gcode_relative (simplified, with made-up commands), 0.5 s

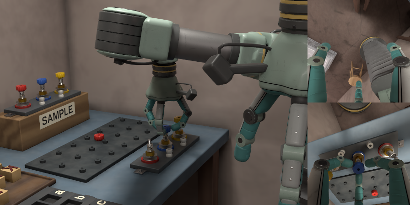R 139 -554 60, 0 0 -100, 93 -36 0, 33, tips 0 -24 132, 21 12 133, -21 13 133. L 444 86 259, 0 0 -100, 0 -100 0, 142, tips 0 82 147, 71 -41 147, -71 -41 147. Base. Camera 826 362 468, -56 -78 -28, -81 59 -2

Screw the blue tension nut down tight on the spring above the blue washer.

T1 G91 G1 X-0.7 Y0.4 Z-0.4 A0.0 B0.1 C-12.6 S21.9
T1 M100 (thumb) 0.0 4.9 0.0
T1 M100 (index) -4.0 -3.2 0.1
T1 M100 (middle) 3.4 -2.9 0.4
